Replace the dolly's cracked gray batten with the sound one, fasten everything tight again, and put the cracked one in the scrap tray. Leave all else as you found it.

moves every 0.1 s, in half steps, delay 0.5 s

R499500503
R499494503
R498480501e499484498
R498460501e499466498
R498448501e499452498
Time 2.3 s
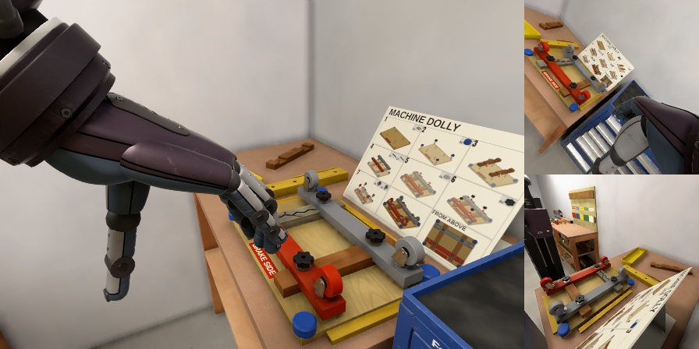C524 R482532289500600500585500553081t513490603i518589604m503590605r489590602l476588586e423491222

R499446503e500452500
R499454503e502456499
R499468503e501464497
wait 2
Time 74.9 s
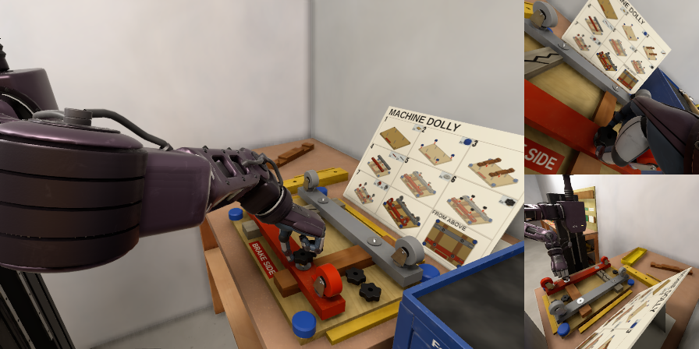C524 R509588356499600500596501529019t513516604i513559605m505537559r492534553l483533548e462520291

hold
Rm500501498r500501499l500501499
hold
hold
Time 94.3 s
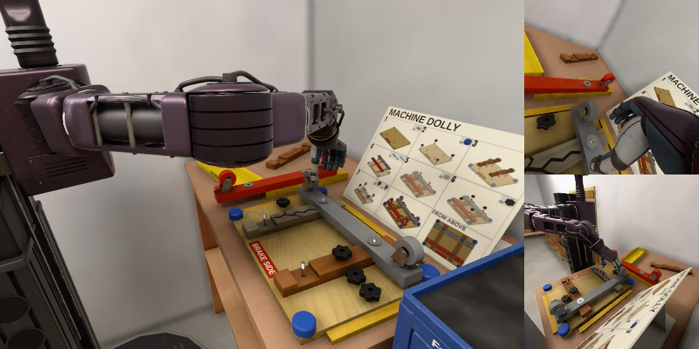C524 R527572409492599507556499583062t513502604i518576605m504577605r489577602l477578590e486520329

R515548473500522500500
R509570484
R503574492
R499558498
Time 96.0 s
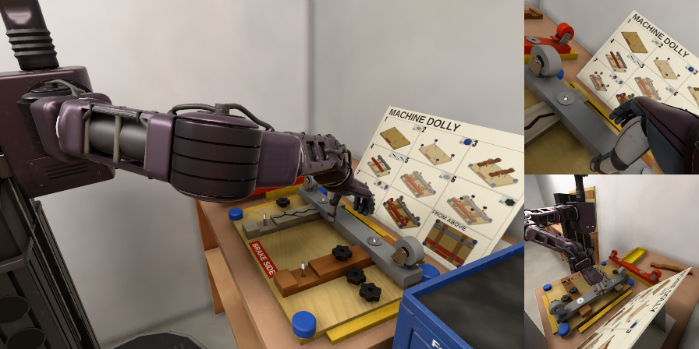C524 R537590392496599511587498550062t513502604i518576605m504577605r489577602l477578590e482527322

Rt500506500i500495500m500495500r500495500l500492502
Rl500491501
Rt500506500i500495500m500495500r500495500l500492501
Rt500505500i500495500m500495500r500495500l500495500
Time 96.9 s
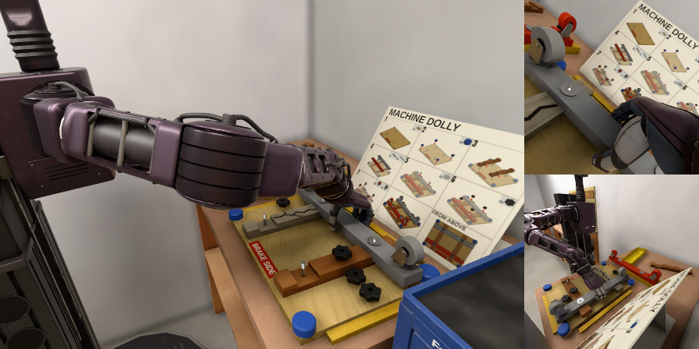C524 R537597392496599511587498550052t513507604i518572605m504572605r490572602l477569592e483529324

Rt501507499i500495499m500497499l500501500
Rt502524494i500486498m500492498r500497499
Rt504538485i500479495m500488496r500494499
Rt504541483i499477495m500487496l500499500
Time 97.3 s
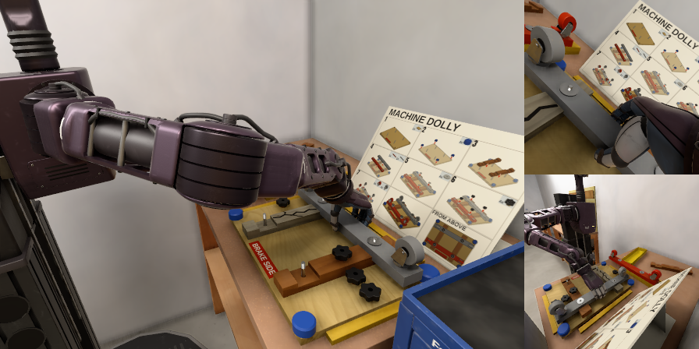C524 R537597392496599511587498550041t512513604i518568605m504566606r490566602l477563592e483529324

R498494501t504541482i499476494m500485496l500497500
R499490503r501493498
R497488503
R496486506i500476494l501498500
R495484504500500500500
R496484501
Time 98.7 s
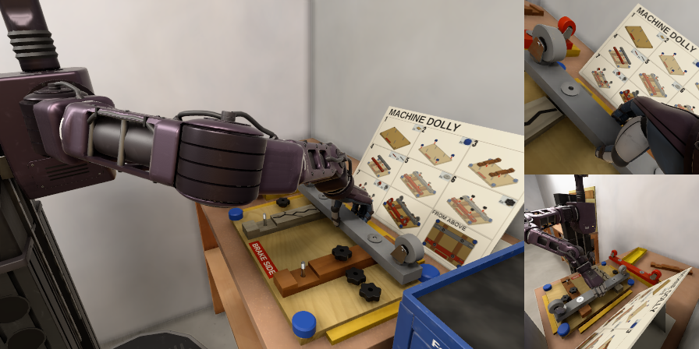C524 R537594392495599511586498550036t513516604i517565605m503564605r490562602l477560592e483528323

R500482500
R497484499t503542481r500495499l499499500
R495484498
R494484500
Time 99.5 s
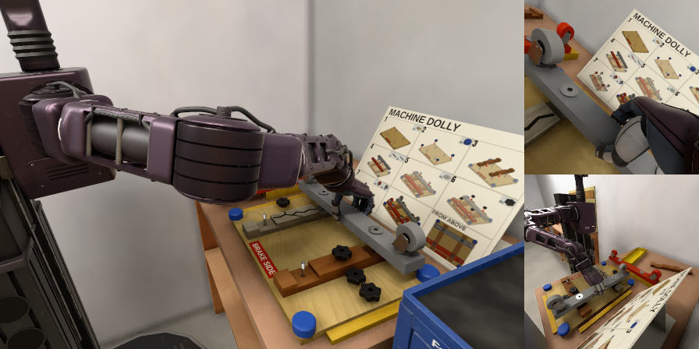C524 R537590392495599511587498550036t513516604i517565605m503564605r490562602l477560592e482527322

hold
R493490499500496500500
R486484497500492500500
R483484494499482498500
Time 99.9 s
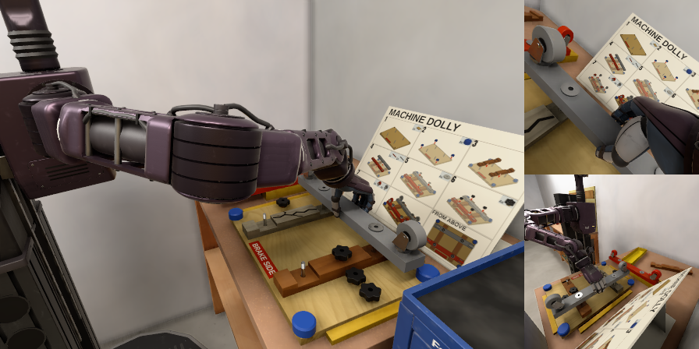C524 R537588392496599511587498550036t513516604i517566605m503564606r489562602l476560592e482526322

R481488495499472498500
R478494494500462500500t502542481r501494499l501500500
R473496491500460500500
R470496490500458500500
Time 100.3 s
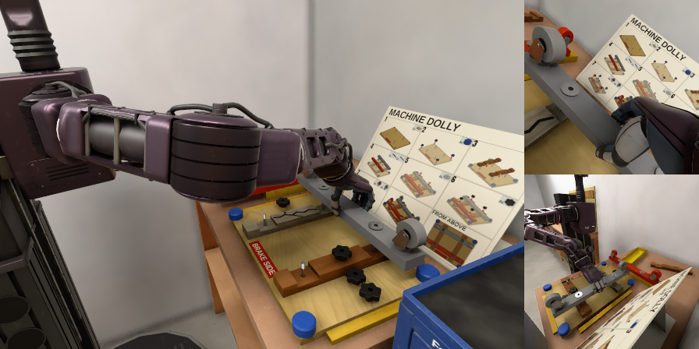C524 R537587392495599511586499551036t513516604i517566605m503564606r489562602l476560592e482526321

R468496491500458500500l500498500
R470496490500458500500
R470496490499458498500
R470496490499458498500
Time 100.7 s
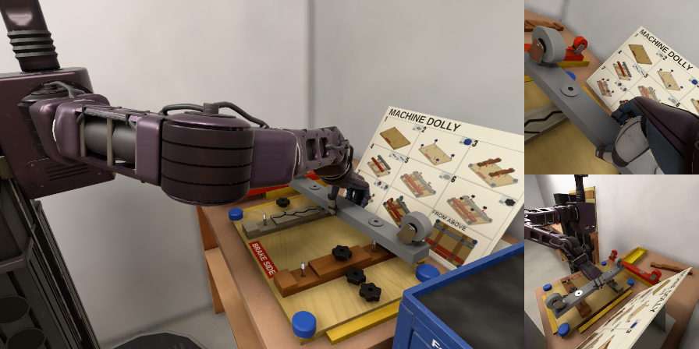C524 R534585391494599510577498564036t513516604i517566605m503564606r489562602l476560592e480525319

R468496491497458499500e499496496
R468496491498458501500
R470494490498458501500
R470496490500458500500
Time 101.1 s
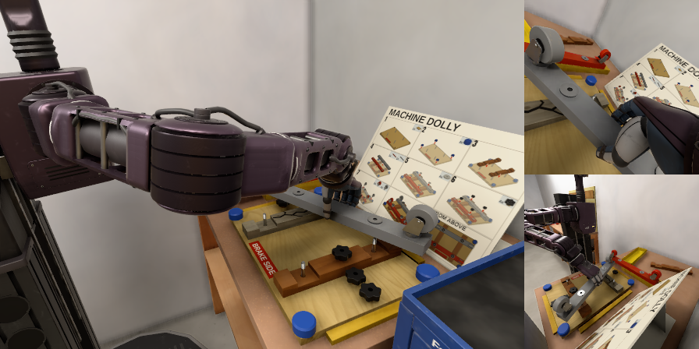C524 R529585389492599508560498580036t512516604i517565605m503564606r490562602l476561592e478526316

R470496490499458498500
R468498491499458498500
R470496490498458501500
R471498492498458501500
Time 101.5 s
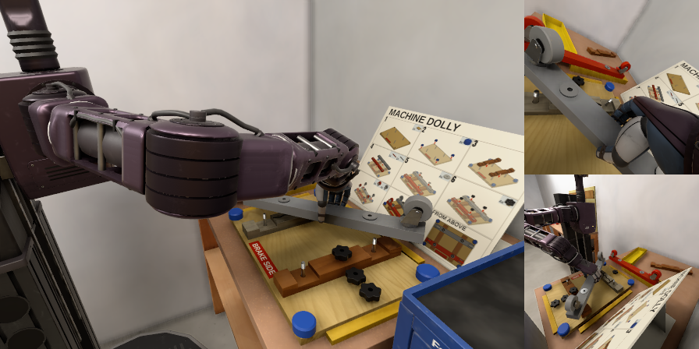C524 R523585387490599505532499595036t512516604i517565605m503564606r490562602l476561592e477526316

R474500493500458500500
R476504494500458500500
R478510494500462500500
R480526493497472499500
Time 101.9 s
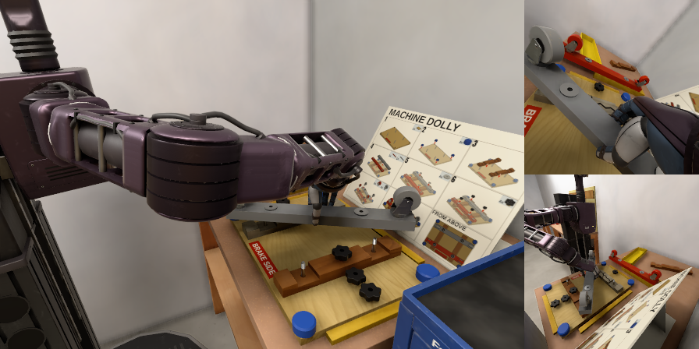C524 R518585384490599502506499600036t512516604i517565605m503564606r490562602l476561592e477527316

R478542494497482499500
R485552495
R490550497500498500500e502510506
R496540500
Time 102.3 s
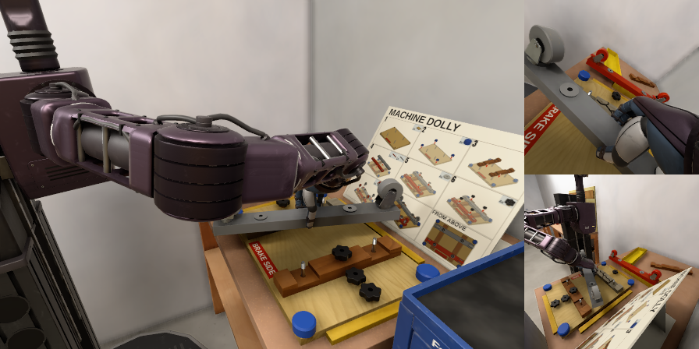C524 R513586383489599499478499598036t512516604i517565605m503564606r490562602l476561592e479528317

R496528501
R499516503
hold
hold
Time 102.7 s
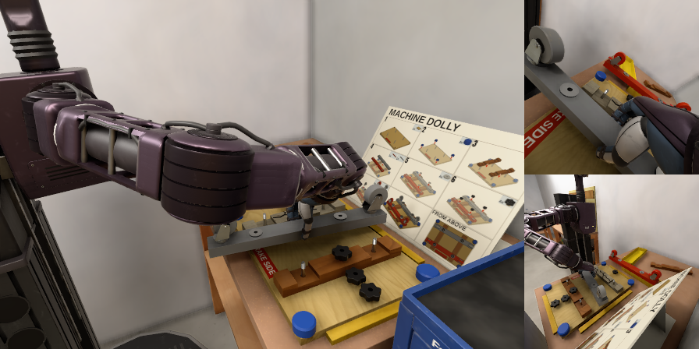C524 R510593381490599496464500593036t512516604i517565605m503564606r490562602l476561592e480531319

R498500501t502533488i500483496m501489497r500496499
R498498501t500512498i500494499m500496499r500499500l500499500
R498496501t500499500i500501500m500501500r500501500l500501500
R498492501t500497500i500503500m500503500r500503500l500504500
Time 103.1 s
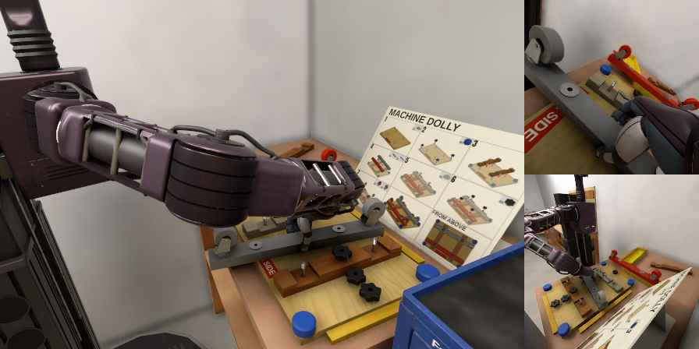C524 R509600381489599496464500593036t512516604i517565605m503564606r490562602l476561592e480532320

R498480501t500496499i500505500m500505500r500505500l500505500
R499466503t500483499i500516500m500515500r500515500l500514499
R500454515t500487499i500512500m500511499r500512500
R498450533501498497500t501493500i500504500m500505499l501508499
R498460561i500497500
R499478584502496495500t500502501l500501500
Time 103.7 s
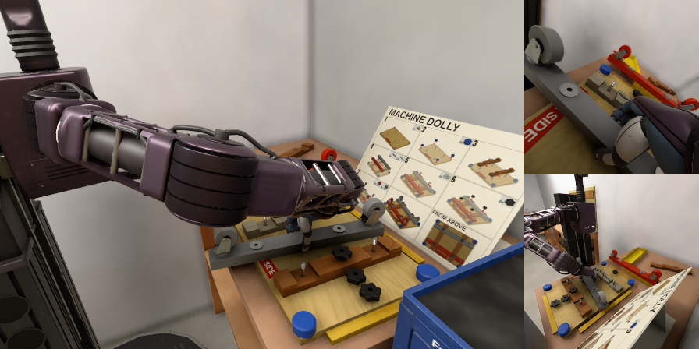C524 R510600381490599496465500593041t512513605i517568605m503566606r489564602l476562592e480532320

R501492594502496495500l500502499
R500498591504496494500t500501500e529500555
R498500572502498495500
R498500548
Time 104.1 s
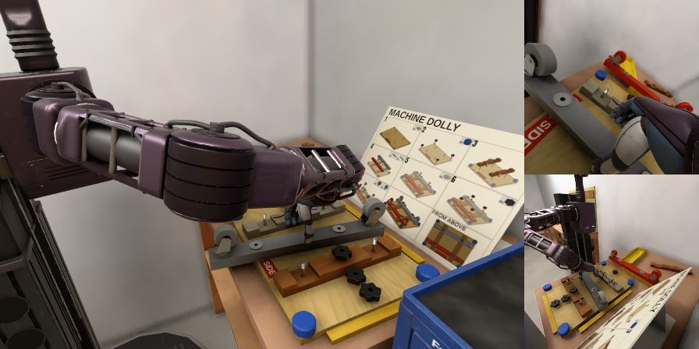C524 R510592384490599496464500593066t512500604i517580605m503578605r489577602l477576591e481530320

R500498526501500497500
hold
hold
hold
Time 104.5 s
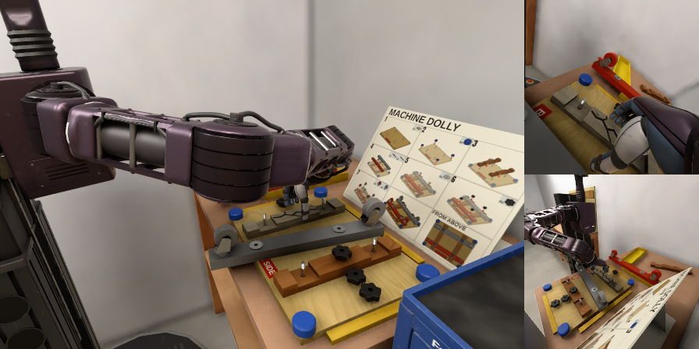C524 R510590400493600498462500592063t512502605i517577605m503577605r489577602l477576591e486530330

hold
R496516500
R497534499
R497544499
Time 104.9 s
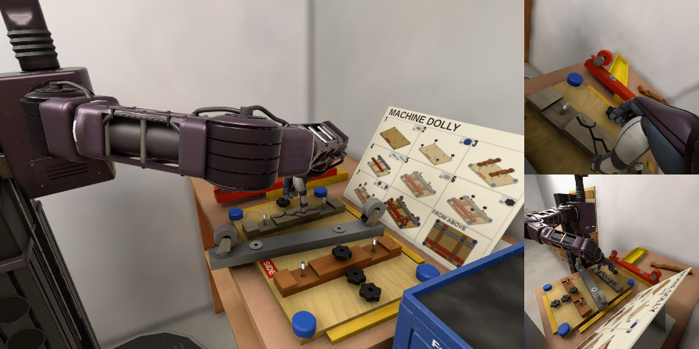C524 R511590406495600498461500592063t512502604i517577605m503577605r489577602l478576591e488530334

R498540501
R496526501
hold
R498502501
hold
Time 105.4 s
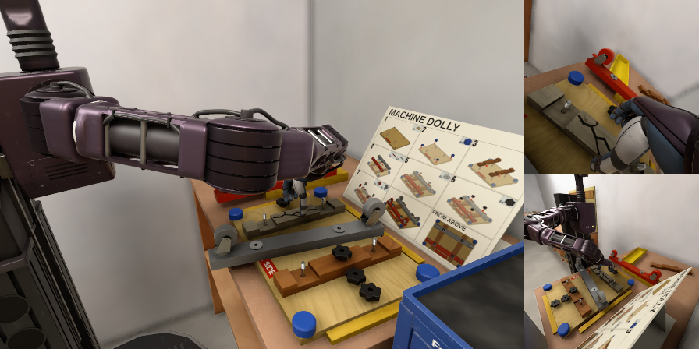C524 R510591406495600498461500592063t512502604i517577605m503577605r489577602l478576591e488531334

hold
Rt500506500i500496500m500495500r500495500l499495500
R498498501
Rt500505500i500496500m500495500r500495500
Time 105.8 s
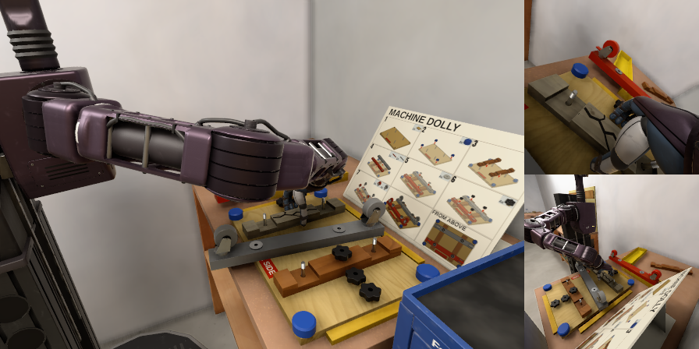C524 R510598406495600498461500592063t512502604i517577605m503577605r489577602l478576591e488534335

Rt500505500i500496500m500495500r500495500l500496500
Rt500505500i501496500m500495500r500495500l500494500
Rt500505500i501495500m500495500r500495500
Rt500504500i500495500m500495500r500495500l500495500
Rt500504500i500495500m500495500r500495500l500495500
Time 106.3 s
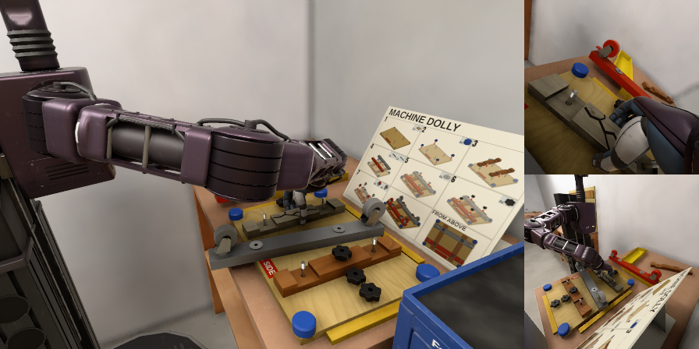C524 R510598406495600498461500592055t513506604i517574605m503573605r489574602l477571592e488534335

Rt500504500i500495500m500501500r500495500l500495500
Rt500499500i500499500m501500500r500499500l500498500
Rt501508499i500496499m500497499r500499500l500501500
Rt501517497i500492499m500495499r500497499
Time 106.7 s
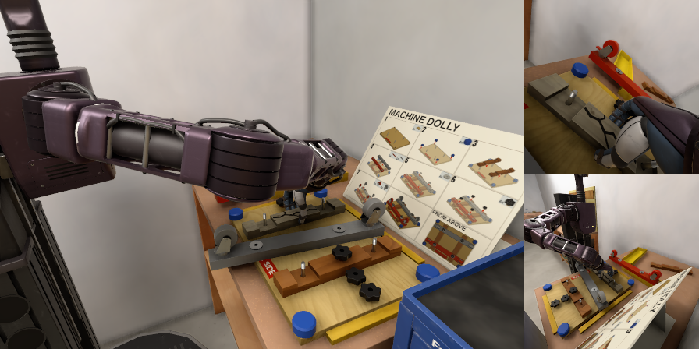C524 R511598406495600498461500592043t513512604i518568605m503567605r489567602l477565592e488534335

Rt502523495i499488498m500493499
Rr500496499
R498496501t501522495i499487498m500492499l500499500
R498492501i500487498
R497486499
R497482499
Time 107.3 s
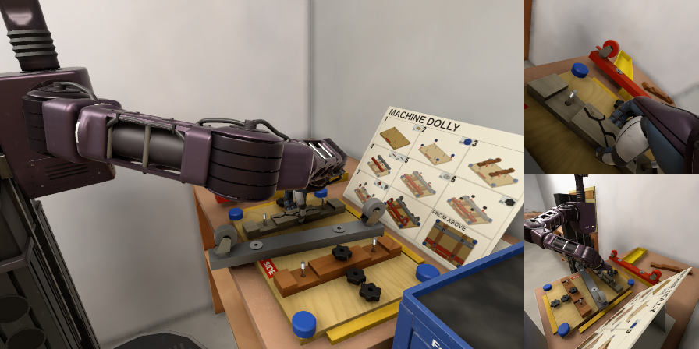C524 R511598406495600498461500592037t513515604i518565605m503565605r489565602l477561592e488534335

R496480501
R497480503
R499480503
R501478502
R500476500
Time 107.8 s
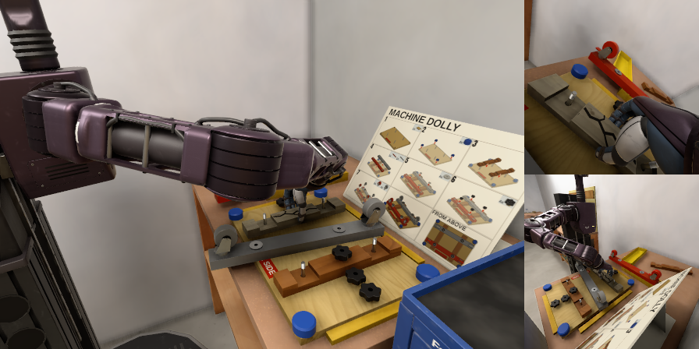C524 R510597406495600498461500592037t513515604i518565605m503565606r489565602l477561592e488534335

R497476499
R497476497e500484496
R496476500
R496476501
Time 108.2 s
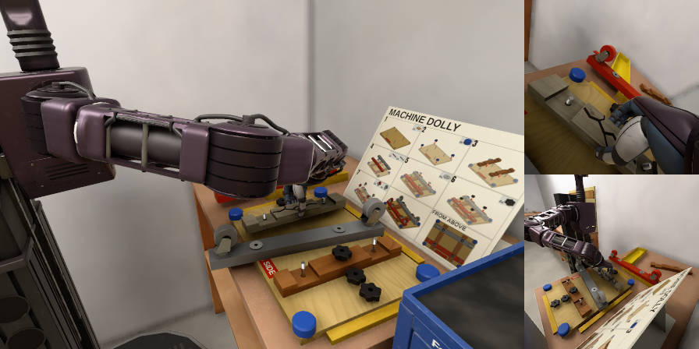C524 R511594406495600498461500592037t513515605i518565605m503565606r489565602l477561592e488532335

R496476501
R498476501
R498476501
R498480501
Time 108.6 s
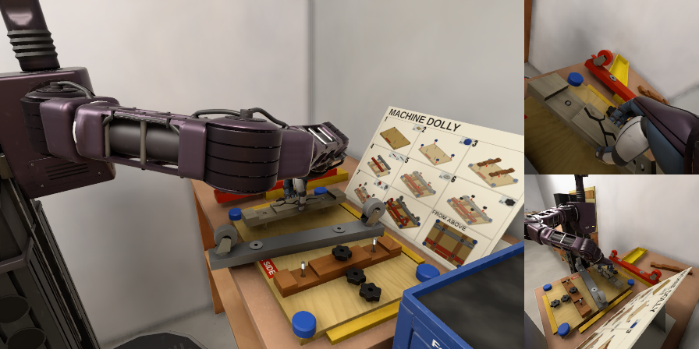C524 R511589406495600498461500592037t513515605i518565605m503565606r489565602l477561592e488531334

hold
R498496501
hold
hold
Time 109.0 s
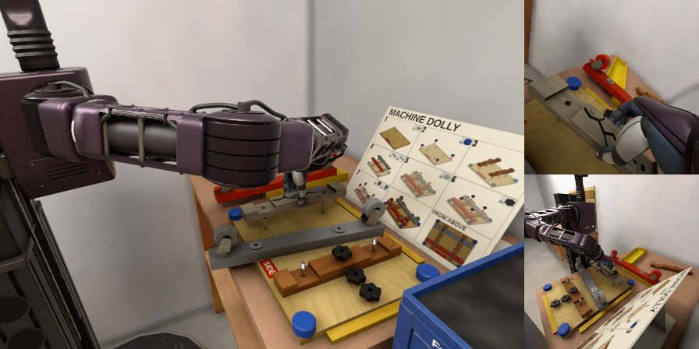C524 R510586406495600498461500592037t513515605i518565605m503565606r489565602l477561592e488528333

R496480501
R495460504
R489438515500504500500
R480434530500510500500
R467446552500522500500
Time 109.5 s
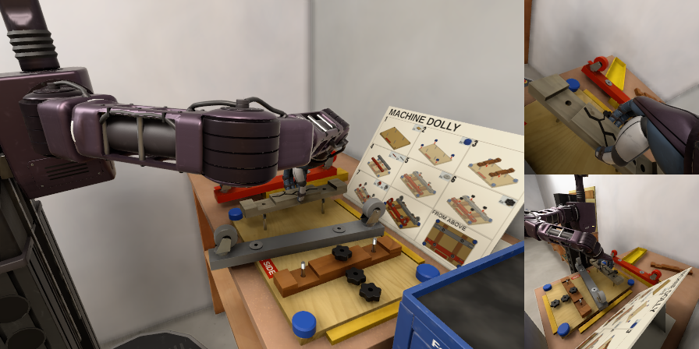C524 R511584406495600499462500592037t513515605i518565605m503565606r489565602l477561592e488527333

R456468569500534500500e506472515
R448486585500542500500e510468530
R444494591500544500500
R440500593500544500500t500522494m501492498r501497500
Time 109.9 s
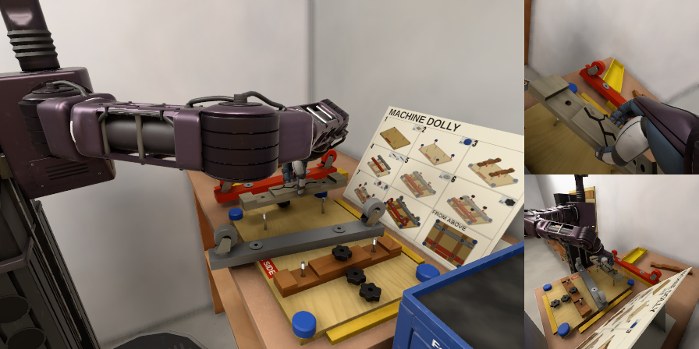C524 R510578407495600499462500593037t513515605i518565605m503565606r489565602l477561592e488525333

R441496595500544500500
R440498593500544500500
R440498593502544499500
R439498595502546499500
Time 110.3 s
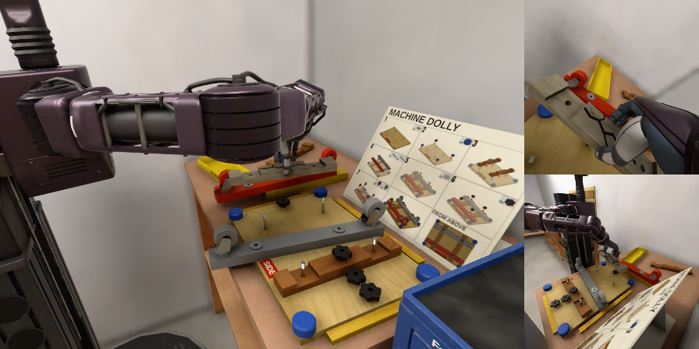C524 R504571417495600499477500597037t513515605i518565605m503565606r489565602l477561592e489520336

R441498595502546499500
R441498595501546502500
R443500594501544502500
R443498594502544499500
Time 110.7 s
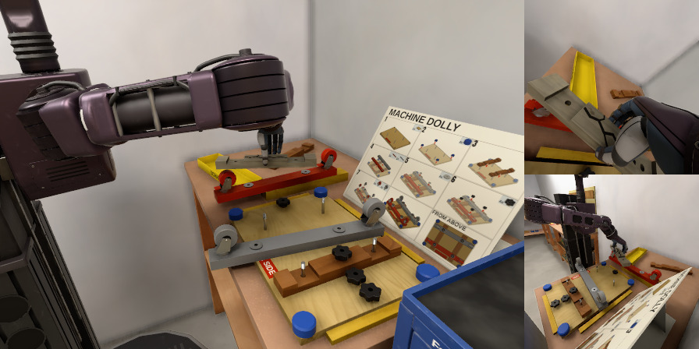C524 R493571436495600500508501600037t513515604i518565605m504565606r490565602l477561592e492514348

R443498594502544499500
R440498593502544499500e458502627
R440498593500544500500e444494625
R443498589500542500500e434492621
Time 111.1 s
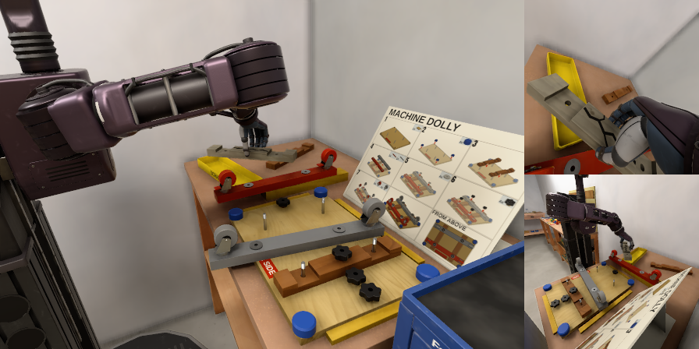C524 R482571454496600501537500593037t513515604i518565605m504565606r490565602l477561592e493512368

R447500583500540500500e433506606
R457498565502532499500
R468500545502522499500
R483498522
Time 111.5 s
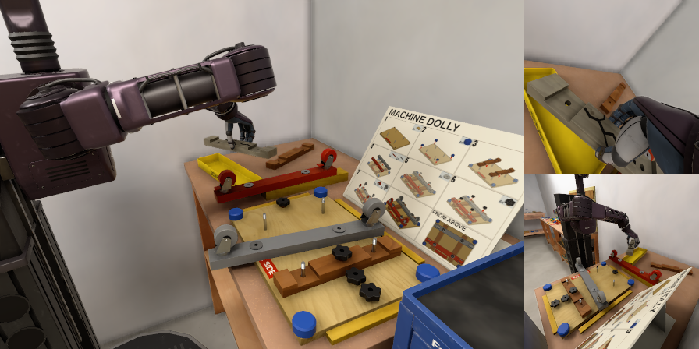C524 R472571472496600503561500579037t513515604i518565605m504565606r490565602l477561592e488513392

R494498507500504500500
hold
hold
hold
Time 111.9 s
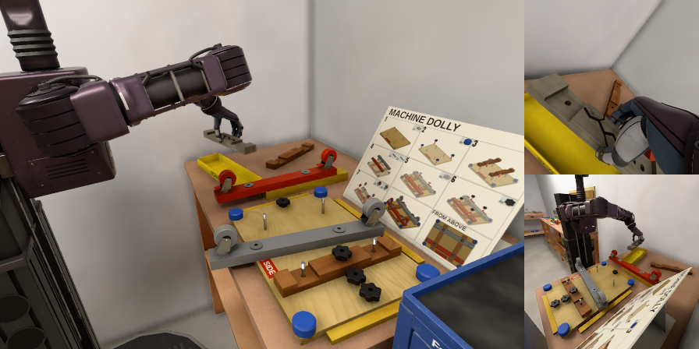C524 R462571488497600503580501561037t513515604i518565605m504565606r490565602l477561592e476513412

hold
hold
hold
R499498498
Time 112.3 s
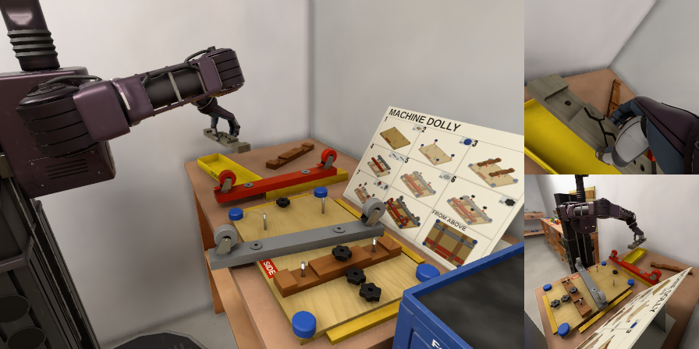C524 R461571491497600504583500556037t513515604i518565605m504565606r490565602l477561592e473514416

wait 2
R497498499
hold
R495508498
R493524494
R490550491497498499500
R493574492e503568503
R493580494
R497568497e501582497
R497542499
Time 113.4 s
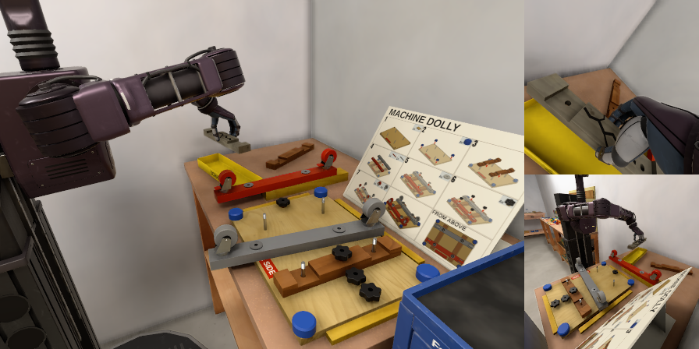C524 R461571490497600504582500557037t513515604i518565605m504565606r490565602l477561592e473514415

R497520499
hold
hold
hold
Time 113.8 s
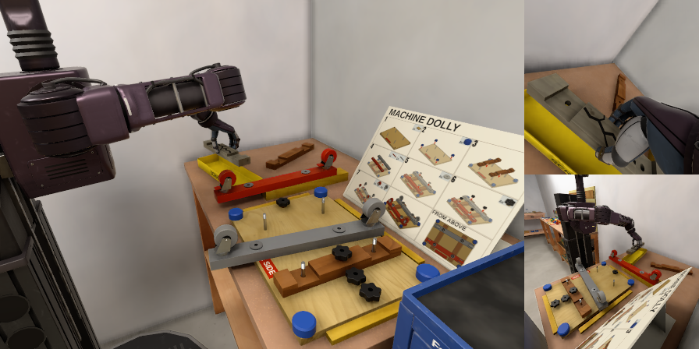C524 R459583489497600502582501557037t513515604i518565605m504565606r490565602l477561592e474524416

hold
R496516500
R496534500e497534497
R494550500e492554497
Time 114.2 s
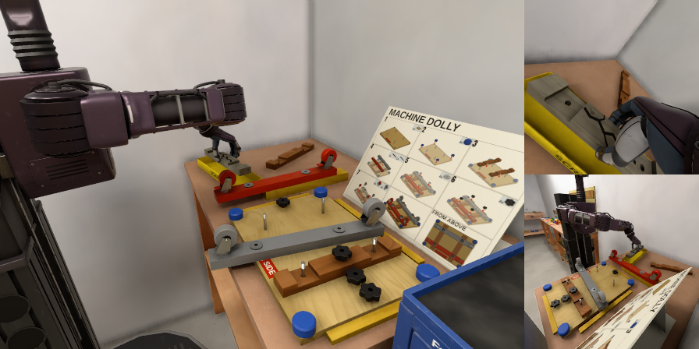C524 R459589489497600503582501557037t513515604i518565605m504565606r490565602l477561592e474531416

R496552500e491562493
R496544500503500501500e493552492
R497532499e493540494
R497518499
hold
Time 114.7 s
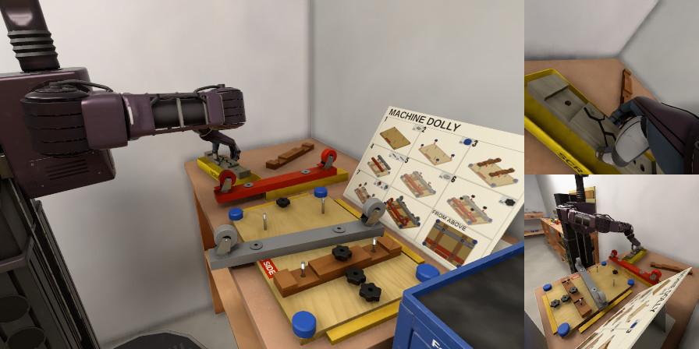C524 R459592489497600503582501557037t513515604i518565605m504565606r490565602l477561592e473533416

hold
Rt501517497i500491499m500494498
R500498500t500506499i500497499m500498499r500499500
R500496500t500499500i500501500m500501500r500501500l500501500
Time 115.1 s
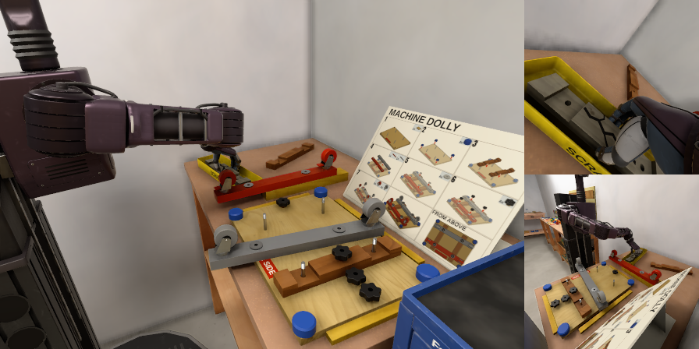C524 R459600489497600503582501557037t513515604i518565605m504565606r490565602l477561592e472543414

R498490501t500497500i500503500m500503500r500504500l500504500
R498476501t500497500i500504500m500504500r500504500
R497456499r500502500l500503500e507468506
R497430499t500498500i499500500m500501500l500506500e512434508
R499404498t500499500i500499500m500499500e511402513
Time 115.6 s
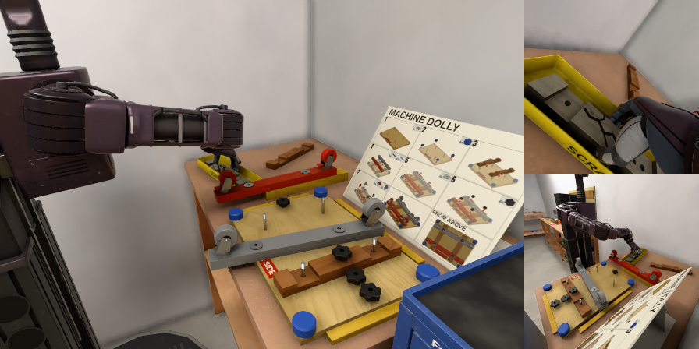C524 R458601489497600504582501557038t513514605i518565605m504565605r490565602l477561592e471544414

R500388496
R506390487t500501500
R520410464497494497500e527408465
R538438440496486495500e537402442
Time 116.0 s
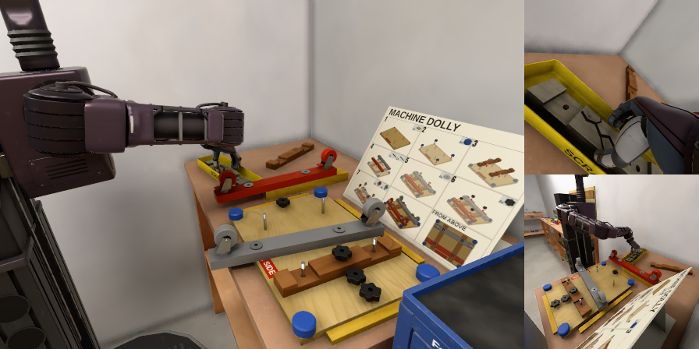C524 R459598489497600504582501557045t513511605i518569605m504569605r490568602l477564592e472542414

R553468417498480494500e548420416
R560488403498478494500e554450399
R566498394495476493500e555476385
R566500394495476493500e549486379
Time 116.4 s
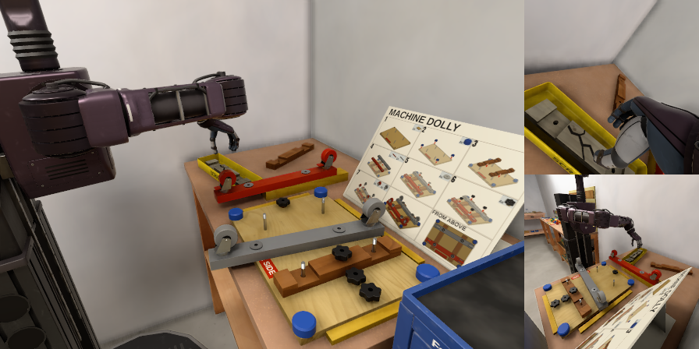C524 R459579488497600504582500557045t513510605i518568605m504568605r490568602l477570592e475525414

R564500397495476493500
R564500397495476493500
R566500394495476493500
R564500397497478493500e509498365
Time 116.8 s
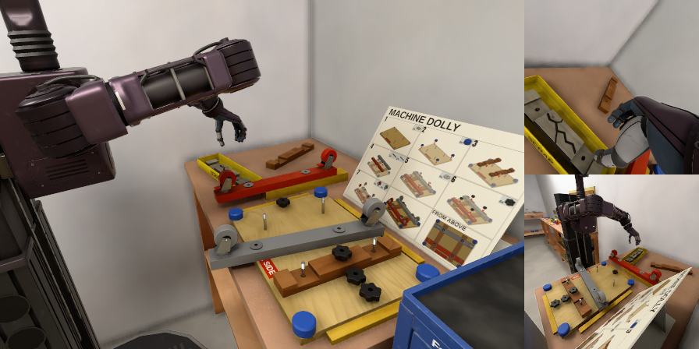C524 R468570475500600502575498566044t513511605i518568605m504568605r490568602l477570592e483510400

R564500397497478493500e497498368
R564498397497478493500e486498368
R564498397495476493500e477502371
R564498397495476493500e468504377
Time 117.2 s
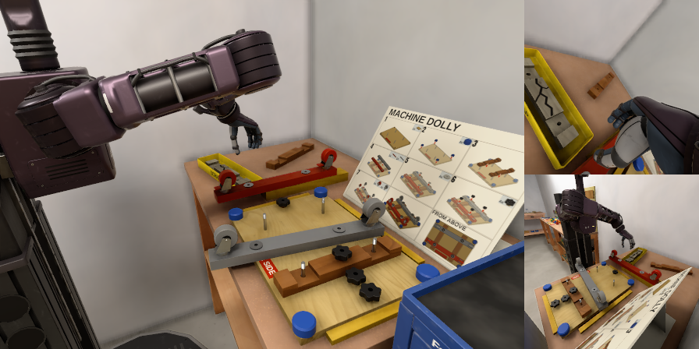C524 R481570454505600500564497577044t513511605i518568605m504568605r490568602l477570592e491508376

R564500397495476493500e462506388
R564500397497476493500e457512399
R566500396497476493500e454528402
R564498397497476493500
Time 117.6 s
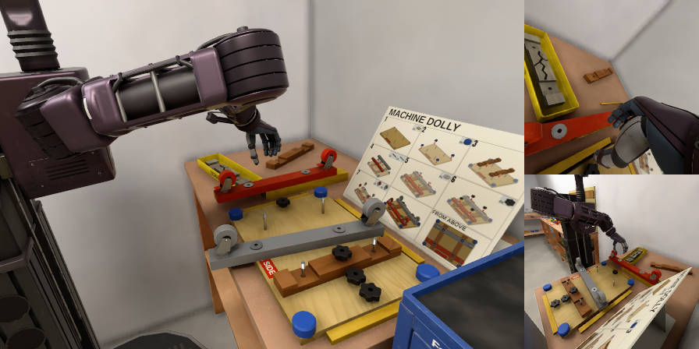C524 R493571434509600499551496586044t513511605i518568605m504568605r490568602l477570592e491508351

R566498396495476493500
R566500396495476493500
R564500397494476491500
R564500397494476491500
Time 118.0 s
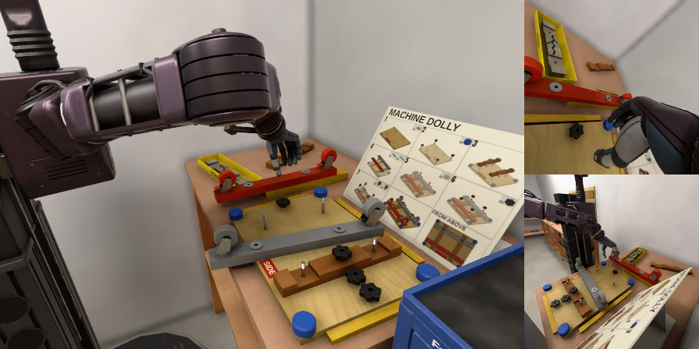C524 R506571414513599499537496593044t513511605i518568605m504568605r490568602l477570592e485509329

R564498397496476491500
R565498399497476493500
R564500397497476493500
R564500397495476493500
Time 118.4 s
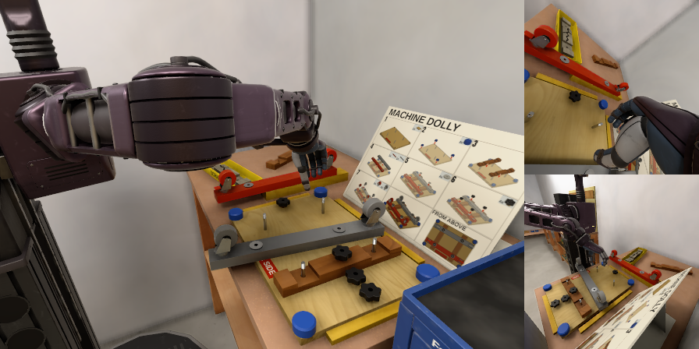C524 R519570394517598500523496597044t513511605i518568605m504568605r490568602l477570592e476515315

R562500402495476493500e514496518
R559498410495478493500
R546496432497482493500
R532498451498488494500
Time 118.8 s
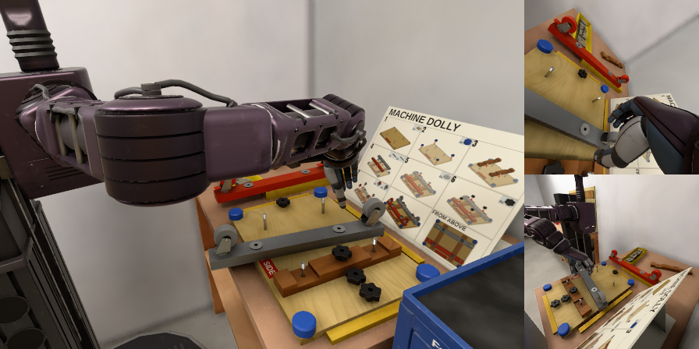C524 R531570374522598501508497600044t513511605i518568605m504568605r490568602l477570592e472519309

R516498474
hold
R498500501497500499500
R498500501
